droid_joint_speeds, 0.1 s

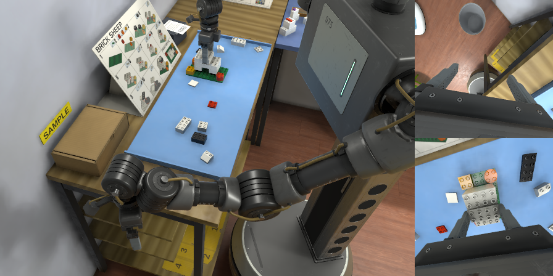R joints 90 87 -115 112 -67 -9 -38, 316 -556 97, 0 0 -100, -48 -88 0, 62. L joints 42 -9 1 69 -18 -113 22, 638 162 112, 0 0 -100, 0 -100 0, 110. Torso joints 805. Base. Camera 562 614 927, -14 -65 -75, -98 18 3

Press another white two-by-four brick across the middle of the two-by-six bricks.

[-0.01, -0.02, -0.01, -0.03, 0.02, 0.01, -0.02, 0.52, 0.01, 0.00, -0.01, -0.02, 0.00, 0.01, 0.01, 0.00, 0.000, 0.000, 0.000, 0.00]
